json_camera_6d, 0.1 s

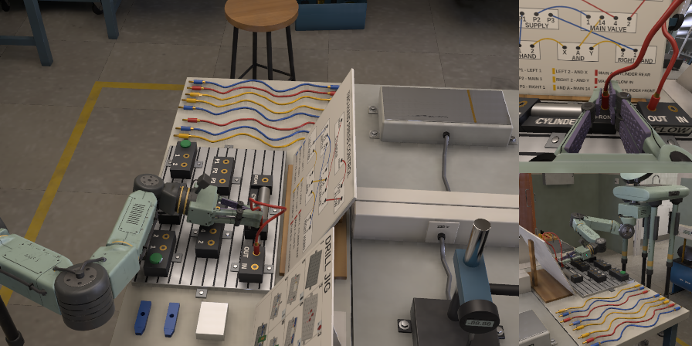R -13 95 1546, 98 20 6, -8 65 -75, 12. Base. Camera 1199, -2 -73 -68
{"arm": {"position": [-0.013, 0.095, 1.546], "rotation": [0.192, -0.730, -0.656, -0.084, 0.653, -0.752], "gripper": 0.012}, "base": [0.000, 0.000, 0.000]}

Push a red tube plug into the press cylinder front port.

{"arm": {"position": [-0.013, 0.096, 1.546], "rotation": [0.206, -0.729, -0.653, -0.085, 0.652, -0.754], "gripper": 0.000}, "base": [0.000, 0.000, 0.000]}
